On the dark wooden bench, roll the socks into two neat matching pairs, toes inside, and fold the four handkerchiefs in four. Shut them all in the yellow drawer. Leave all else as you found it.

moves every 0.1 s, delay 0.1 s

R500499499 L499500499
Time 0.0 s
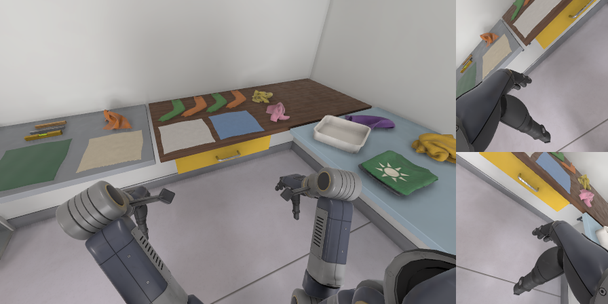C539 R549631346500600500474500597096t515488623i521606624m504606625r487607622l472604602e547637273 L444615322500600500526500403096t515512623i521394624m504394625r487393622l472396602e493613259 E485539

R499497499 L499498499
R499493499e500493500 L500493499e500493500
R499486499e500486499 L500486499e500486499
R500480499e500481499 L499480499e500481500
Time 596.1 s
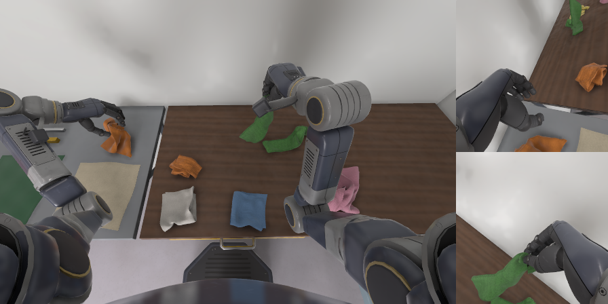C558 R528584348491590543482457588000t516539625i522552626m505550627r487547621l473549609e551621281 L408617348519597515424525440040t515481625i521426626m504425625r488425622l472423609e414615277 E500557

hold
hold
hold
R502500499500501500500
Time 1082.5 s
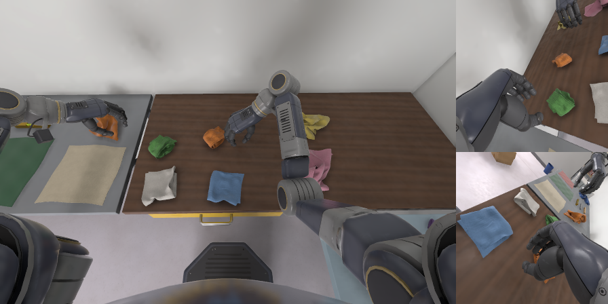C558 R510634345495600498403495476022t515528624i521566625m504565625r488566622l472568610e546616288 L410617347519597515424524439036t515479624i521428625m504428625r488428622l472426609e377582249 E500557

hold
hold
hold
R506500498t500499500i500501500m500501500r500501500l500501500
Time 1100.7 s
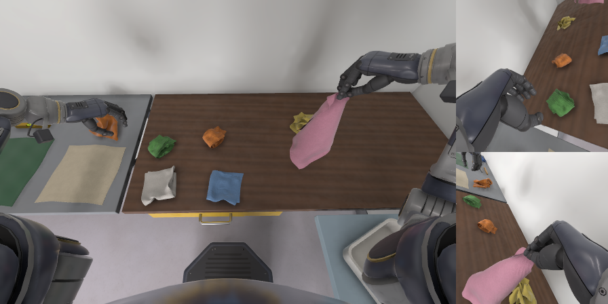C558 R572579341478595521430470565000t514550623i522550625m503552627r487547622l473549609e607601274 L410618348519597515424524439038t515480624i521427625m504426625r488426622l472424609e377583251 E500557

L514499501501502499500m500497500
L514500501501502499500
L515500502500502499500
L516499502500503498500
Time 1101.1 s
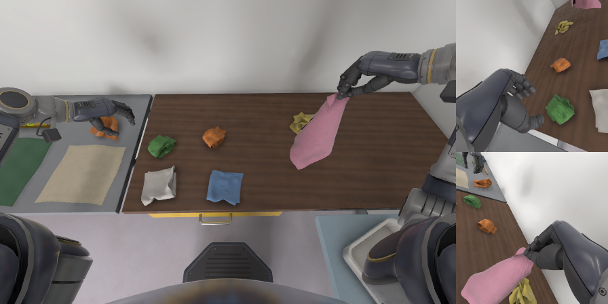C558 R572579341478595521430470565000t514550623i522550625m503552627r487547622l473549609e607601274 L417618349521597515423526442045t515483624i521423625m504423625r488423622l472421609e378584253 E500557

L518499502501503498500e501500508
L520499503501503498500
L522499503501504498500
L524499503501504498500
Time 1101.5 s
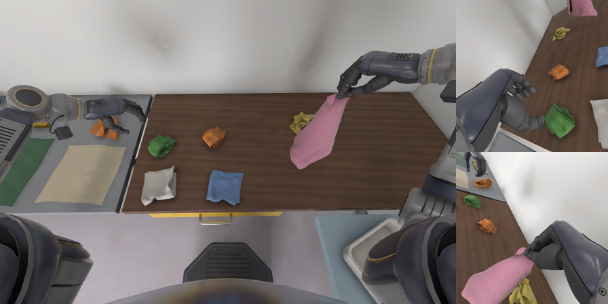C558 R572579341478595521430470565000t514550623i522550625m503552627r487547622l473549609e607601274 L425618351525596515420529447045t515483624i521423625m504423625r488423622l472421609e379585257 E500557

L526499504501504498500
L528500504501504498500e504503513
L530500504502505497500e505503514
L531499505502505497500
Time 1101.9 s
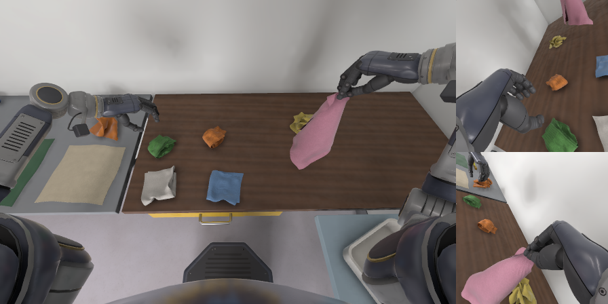C558 R572578341478595521430470565000t514550623i522550625m503552627r487547622l473549609e607601274 L438618353529595515418532453045t515483624i521423625m504423625r488423622l472421609e381587262 E500557

L532499505501505497500
L534499505501505497500
L535499505502506497500e509504520
L535499505502506497500e510503521
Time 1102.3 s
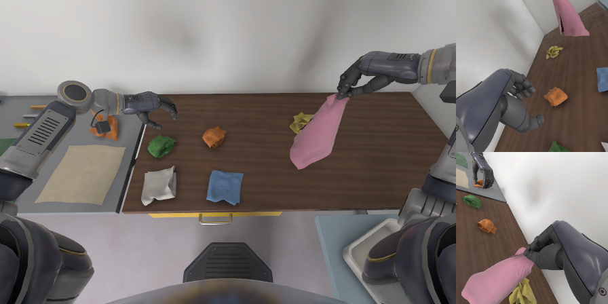C558 R572579341478595521430470565000t514550623i522550625m503552627r487547622l473549609e607601274 L453618356534593514416537460045t515483624i521423625m504423625r488423622l472421609e385589270 E500557

L535500506501506497500e511503521
L535500506501505497500e513504522
L535500505502505497500e514504521
L534499505502506497500e515504521
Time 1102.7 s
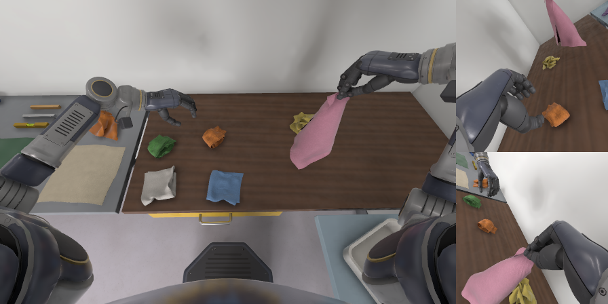C558 R572578341478595521430470565000t514550623i522550625m503552627r487547622l473549609e607601274 L468618359539591512415541468045t515483624i521423625m504423625r488423622l472421609e390590279 E500557

L533499505502506497500e516503521
L532499505501505497500
L529499505501504497500
L527499504501504497500
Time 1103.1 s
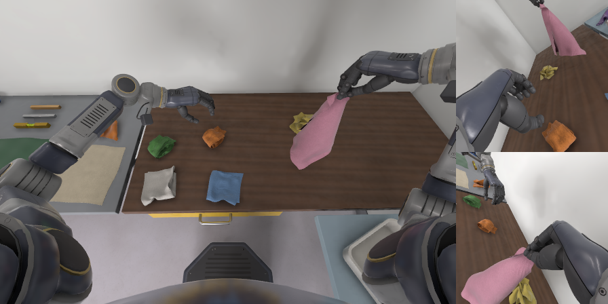C558 R572579341478595521430470565000t514550623i522550625m503552627r487547622l473549609e607601274 L483618361544589510414545476045t515483624i521423625m504423625r488423622l472421609e397592288 E500557

L526499504502504497500
L524500503502504498500e515501515
L522500503501504498500e514499514
L520499503501503498500e514500512
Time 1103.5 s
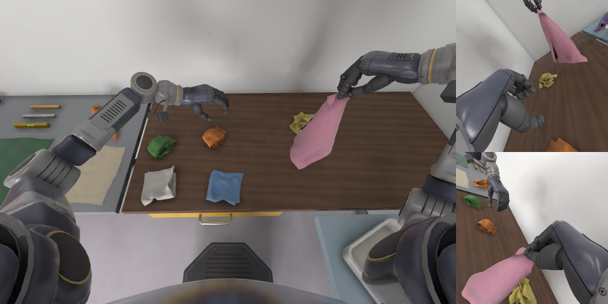C558 R572579341478595521430470565000t514550623i522550625m503552627r487547622l473549609e607601274 L494618363548587509414549482045t515483624i521423625m504423625r488423622l472421609e403592294 E500557

L517499502501503498500e513501510
L516499502501503498500e512501509
L515499502
L513499501501502499500
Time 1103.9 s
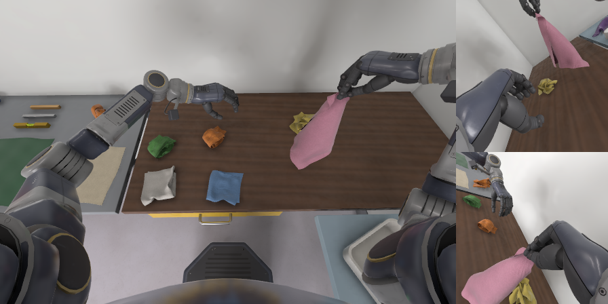C558 R572579341478595521430470565000t514550623i522550625m503552627r487547622l473549609e607601274 L501618365550586508415551486045t515483624i521423625m504423625r488423622l472421609e408593298 E500557

L512499501501502499500
L511500501500502499500
L506500500500501499500
hold
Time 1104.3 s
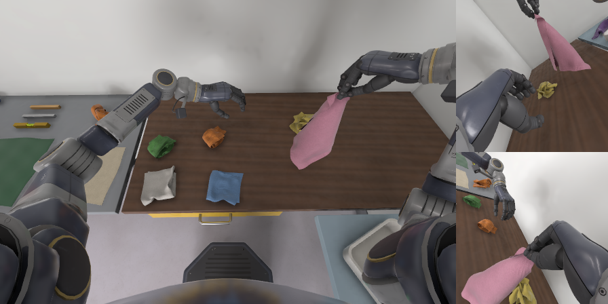C558 R572578341478595521430470565000t514550623i522550625m503552627r487547622l473549609e607601274 L506618365551585507415552489045t515483624i521423625m504423625r488423622l472421609e412593300 E500557

hold
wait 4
L498499499
hold
hold
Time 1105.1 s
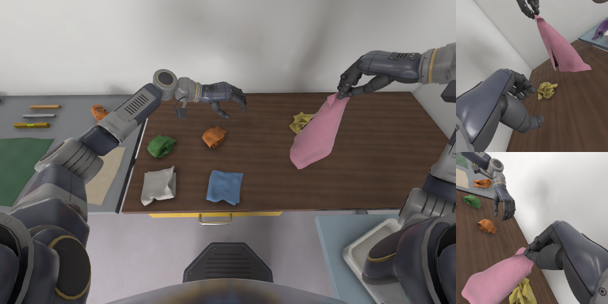C558 R572578341478595521430470565000t514550623i522550625m503552627r487547622l473549609e607601274 L506617365552585507415552489045t515483624i521423625m504423625r488423622l472421609e412593300 E500557

hold
R492499499 L494500498
R484499499 L489500497
R481499498 L487499497
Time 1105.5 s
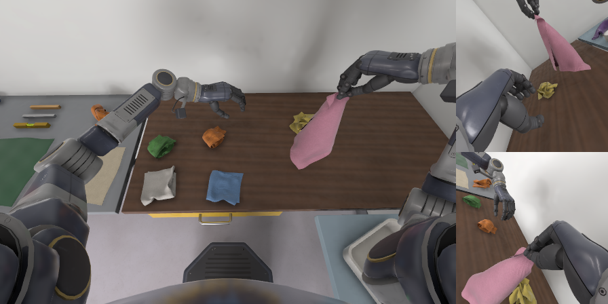C558 R570578341478595521430470565000t514550623i522550625m503552627r487547622l473549609e606601274 L504618365552585507415552489045t515483624i521423625m504423625r488423622l472421609e411594299 E500557

R481500498500501500500 L487499496
R482500499 L487499496e493498496
R483499499 L487499496
R483500499 L487499497
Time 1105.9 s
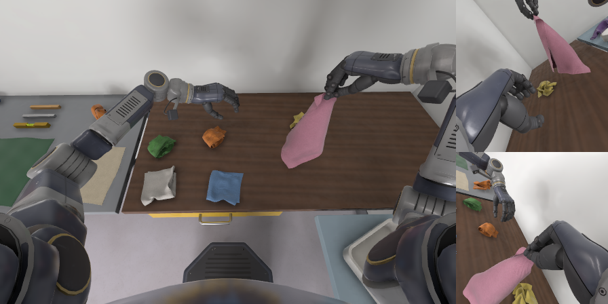C558 R562578341479595521431470566000t514550623i522550625m503552627r487547622l473549609e604602276 L499617364552585507415552489045t515483624i521423625m504423625r488423622l472421609e407593296 E500557

R482500499 L487500496
R482500499 L486500496
R482500499e498499504 L487499496
R483500499 L487499497
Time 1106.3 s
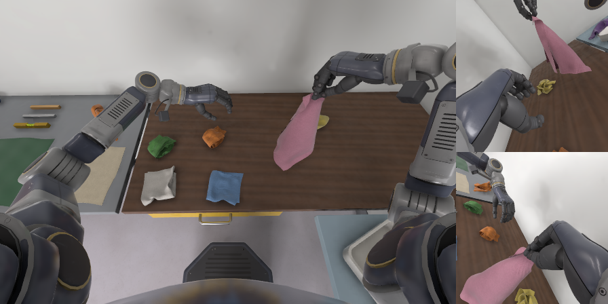C558 R554579341479595520431470566000t514550623i522550625m503552627r487547622l473549609e603602278 L493618363552585507415552489045t515483624i521423625m504423625r488423622l472421609e405594293 E500557

R483500499 L487499496
R483501499 L486499496
R483501499 L486500496
R483501499 L486500497e494498496
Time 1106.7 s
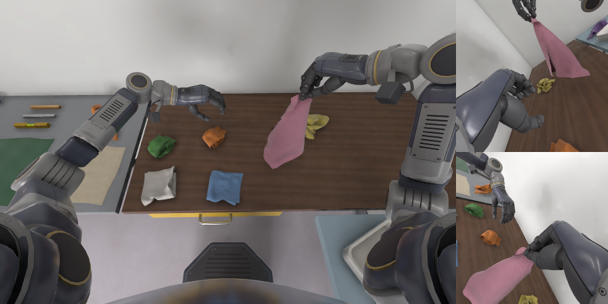C558 R547580341479596520431470566000t514550623i522550625m503552627r487547622l473549609e601602281 L487618362552585507415552489045t515483624i521423625m504423625r488423622l472421609e402595291 E500557

R484502499 L487499497e494497497
R486502499 L488499497e495498497
R487502499 L490500496
R489502499 L491500497
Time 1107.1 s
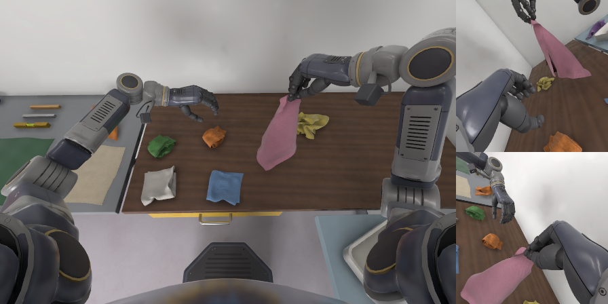C558 R540580341479596521431470566000t514550623i522550625m503552627r487547622l473549609e599603283 L482618361552585507415552489045t515483624i521423625m504423625r488423622l472421609e400594288 E500557

R491503500 L492499497
R493504500 L495499498
R496504500 L497499498
R500506500
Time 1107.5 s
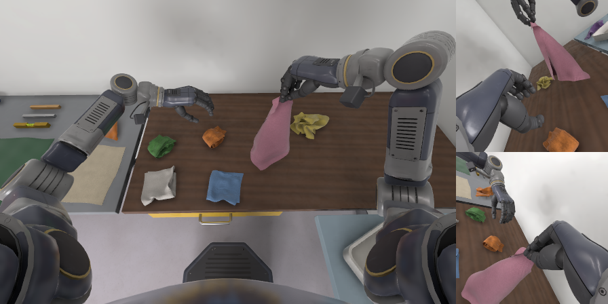C558 R537582342479595521431470566000t514550623i522550625m503552627r487547622l473549609e598604283 L479618360552585507415552489045t515483624i521423625m504423625r488423622l472421609e399595287 E500557

R503509500
R505513500 L500500499
R507516501
R509518501
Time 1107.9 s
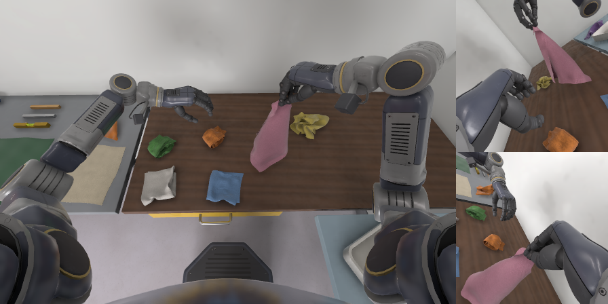C558 R538587343478595521431470566000t514550623i522550625m503552627r487547622l473549609e596608279 L478618360552585507415552489045t515483624i521423625m504423625r488423622l472421609e399595287 E500557

R510518501
R510516501
R510513501499500499500 L501499499500499501500
R510512501e501503491 L502499498500498502500
